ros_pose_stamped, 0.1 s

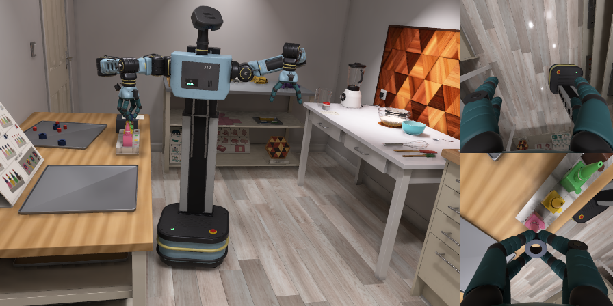R 492 -280 1020, -1 0 -100, -81 59 1, 4, tips 19 -9 129, 19 11 130, -19 13 130, -19 -14 130. L 389 420 1123, 0 0 -100, 0 -100 0, 112, tips 19 66 131, 19 -66 131, -19 -66 131, -19 66 131. Base. Camera 2204 143 1482, -94 2 -33, 0 100 7
right_pose: {position: {x: 0.4919, y: -0.2800, z: 1.0200}, orientation: {x: 0.455, y: -0.891, z: -0.002, w: 0.005}}
right_gripper: {position: 0.0035}
right_thumb: {thumb_x: 0.0193, thumb_y: -0.0091, thumb_z: 0.1292}
right_index: {index_x: 0.0186, index_y: 0.0106, index_z: 0.1295}
right_middle: {middle_x: -0.0186, middle_y: 0.0131, middle_z: 0.1301}
right_ring: {ring_x: -0.0186, ring_y: -0.0137, ring_z: 0.1304}
left_pose: {position: {x: 0.3886, y: 0.4197, z: 1.1229}, orientation: {x: 1.000, y: 0.000, z: -0.001, w: 0.000}}
left_gripper: {position: 0.1117}
left_thumb: {thumb_x: 0.0186, thumb_y: 0.0661, thumb_z: 0.1311}
left_index: {index_x: 0.0186, index_y: -0.0661, index_z: 0.1310}
left_middle: {middle_x: -0.0186, middle_y: -0.0661, middle_z: 0.1310}
left_ring: {ring_x: -0.0186, ring_y: 0.0661, ring_z: 0.1310}
base: {forward: 0.0000, left: 0.0000, turn_left: 0.000}

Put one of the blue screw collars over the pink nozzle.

right_pose: {position: {x: 0.5019, y: -0.2703, z: 1.0120}, orientation: {x: 0.463, y: -0.886, z: -0.001, w: -0.001}}
right_gripper: {position: 0.0000}
right_thumb: {thumb_x: 0.0183, thumb_y: -0.0040, thumb_z: 0.1270}
right_index: {index_x: 0.0186, index_y: -0.0006, index_z: 0.1246}
right_middle: {middle_x: -0.0186, middle_y: 0.0009, middle_z: 0.1253}
right_ring: {ring_x: -0.0186, ring_y: -0.0008, ring_z: 0.1253}
left_pose: {position: {x: 0.3886, y: 0.4194, z: 1.1232}, orientation: {x: 1.000, y: 0.000, z: -0.001, w: 0.000}}
base: {forward: -0.0001, left: -0.0001, turn_left: 0.000}
